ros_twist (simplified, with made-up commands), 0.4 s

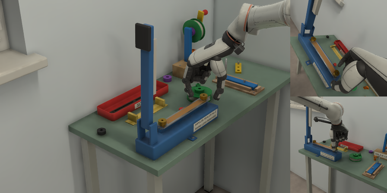R 481 -330 95, 1 -1 -100, 99 14 0, 41, tips 21 24 177, 21 109 178, 9 62 105, -14 57 94, -30 55 85. Camera 23 1018 831, 40 -79 -46, -90 -43 -4

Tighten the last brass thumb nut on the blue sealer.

twist: {linear: {x: -0.001, y: 0.000, z: -0.001}, angular: {x: 0.00, y: 0.00, z: 0.00}}
gripper: {position: 0.030}
thumb: {thumb_x: 0.000, thumb_y: 0.013, thumb_z: 0.000}
index: {index_x: 0.000, index_y: -0.018, index_z: 0.000}
middle: {middle_x: 0.000, middle_y: 0.000, middle_z: 0.000}
ring: {ring_x: 0.000, ring_y: 0.000, ring_z: 0.000}
little: {little_x: 0.000, little_y: 0.000, little_z: 0.000}
